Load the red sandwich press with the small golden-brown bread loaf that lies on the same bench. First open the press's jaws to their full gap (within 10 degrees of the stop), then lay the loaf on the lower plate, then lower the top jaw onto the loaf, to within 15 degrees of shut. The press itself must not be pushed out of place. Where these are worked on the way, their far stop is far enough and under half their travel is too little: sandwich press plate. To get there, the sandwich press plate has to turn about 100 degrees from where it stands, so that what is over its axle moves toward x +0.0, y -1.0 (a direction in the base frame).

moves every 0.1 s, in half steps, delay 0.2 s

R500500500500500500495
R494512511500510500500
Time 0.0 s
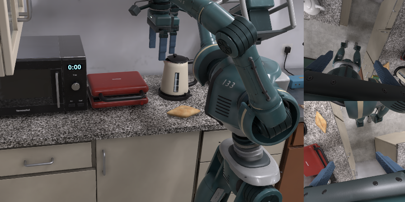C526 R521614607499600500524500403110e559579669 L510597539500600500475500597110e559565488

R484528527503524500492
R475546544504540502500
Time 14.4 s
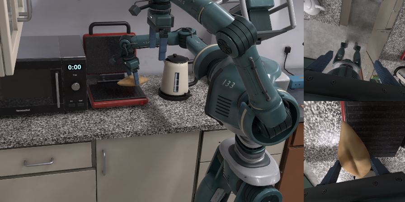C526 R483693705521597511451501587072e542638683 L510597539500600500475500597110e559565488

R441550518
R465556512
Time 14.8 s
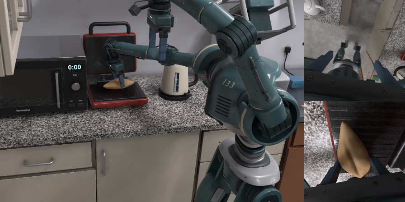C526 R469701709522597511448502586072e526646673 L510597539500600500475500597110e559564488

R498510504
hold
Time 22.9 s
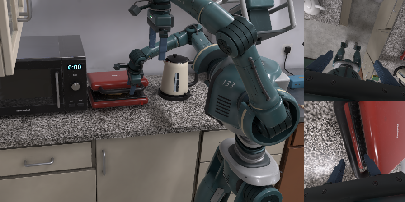C526 R486691679485590541474456586051e559621688 L510597539500600500475500597110e559565488

R505424488
R503448492e499510501
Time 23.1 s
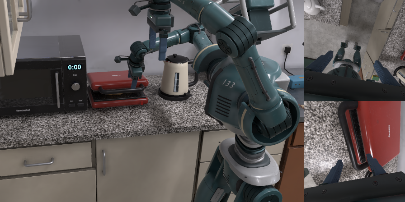C526 R486680676486590541474457586064e561620688 L510597539500600500475500597110e559565488

R500472497
hold
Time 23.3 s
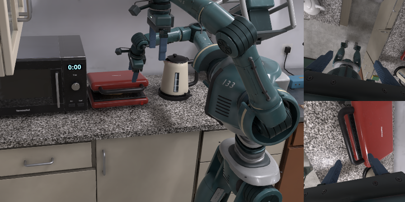C526 R487671675485590541475457586070e561620688 L510597539500600500475500597110e559565488

hold
hold
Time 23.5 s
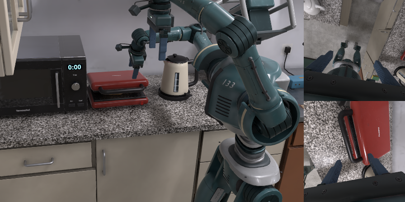C526 R487667674485590541475457586070e561621688 L510597539500600500475500597110e559565488

hold
hold
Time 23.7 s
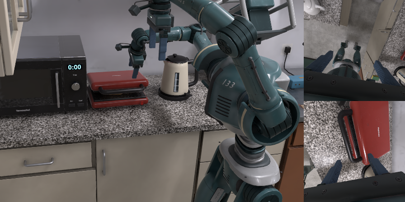C526 R487667674486590541475457586070e561621688 L510597539500600500475500597110e559565488

hold
hold
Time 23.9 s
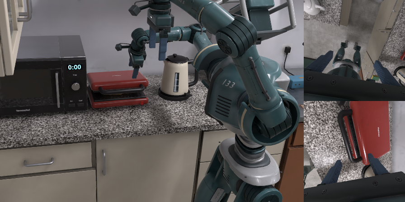C526 R487667674486590541475457586070e561621688 L510597539500600500475500597110e559565488

hold
hold
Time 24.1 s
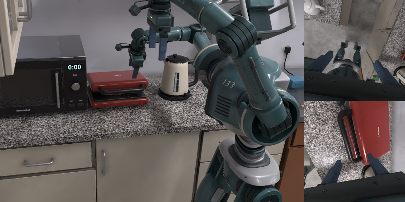C526 R487667674486590541475457586070e561621688 L510597539500600500475500597110e559565488

hold
hold
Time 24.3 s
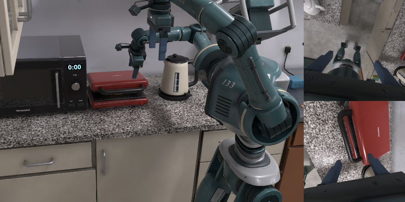C526 R487667674486590541475457586070e561621688 L510597539500600500475500597110e559565488

done
